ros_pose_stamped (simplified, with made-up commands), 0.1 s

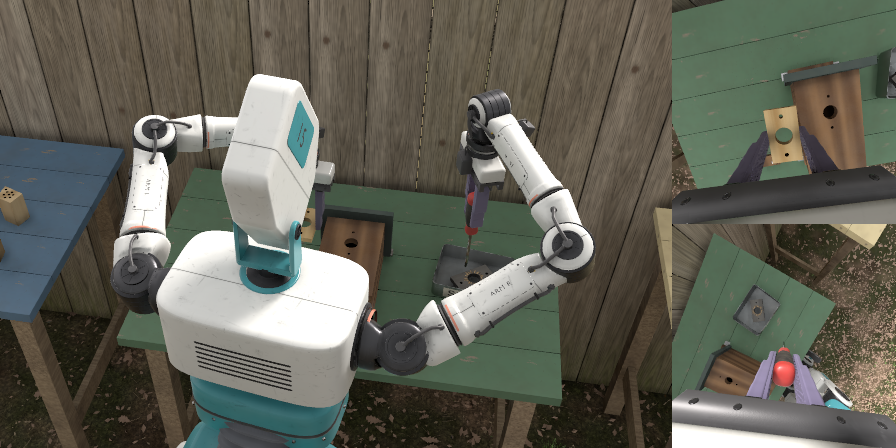R 440 -290 363, 0 -1 -100, -89 -46 0, 29. L 490 89 194, 0 1 -100, 9 -100 -1, 55. Base. Camera -804 -384 1489, 69 21 -69, 30 -95 0
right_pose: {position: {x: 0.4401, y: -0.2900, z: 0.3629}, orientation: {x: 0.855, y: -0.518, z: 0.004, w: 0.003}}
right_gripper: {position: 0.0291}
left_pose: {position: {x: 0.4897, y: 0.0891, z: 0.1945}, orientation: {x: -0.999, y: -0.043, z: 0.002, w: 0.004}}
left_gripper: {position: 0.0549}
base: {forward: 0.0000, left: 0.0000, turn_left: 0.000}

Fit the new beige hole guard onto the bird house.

right_pose: {position: {x: 0.4399, y: -0.2901, z: 0.3632}, orientation: {x: 0.855, y: -0.518, z: 0.003, w: 0.002}}
right_gripper: {position: 0.0000}
left_pose: {position: {x: 0.5018, y: 0.0402, z: 0.1919}, orientation: {x: -0.999, y: -0.054, z: -0.002, w: 0.000}}
left_gripper: {position: 0.0449}
